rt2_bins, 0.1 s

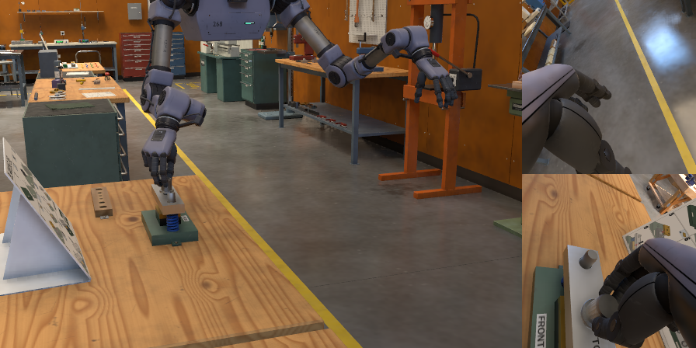R 515 -439 141, 0 1 -100, 70 -72 -1, 22, tips 15 27 124, 22 64 125, 5 63 125, -12 43 56, -28 40 51. L 593 425 293, 0 0 -100, -100 0 0, 96, tips 15 12 123, 26 -105 124, 5 -106 125, -16 -106 122, -40 -102 103. Base. Camera 2068 -1019 571, -85 47 -25, 49 87 -1

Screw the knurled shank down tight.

0 128 128 128 128 128 86 237 128 128 128 128 128 128 128 128 128 128 128 128 128 128 128 128 128 128 128 128 128 0 128 128 128 128 128 128 128 128 128 128 128 128 128 128 128 128 128 128
